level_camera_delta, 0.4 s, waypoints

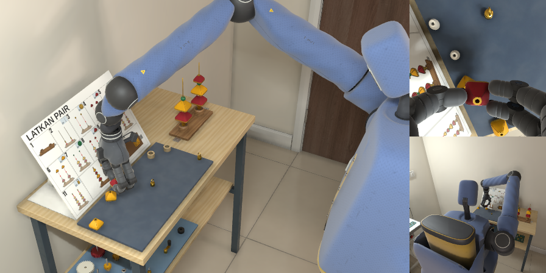R -261 1108 1235, -1 100 0, 62 0 -79, 26, tips 0 -26 159, 15 23 160, -15 23 160. Base. Camera 1945, 0 60 80, 100 -1 0

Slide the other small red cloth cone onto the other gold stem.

R556434621499542499485t500504499i500497499m500496499 B500500500
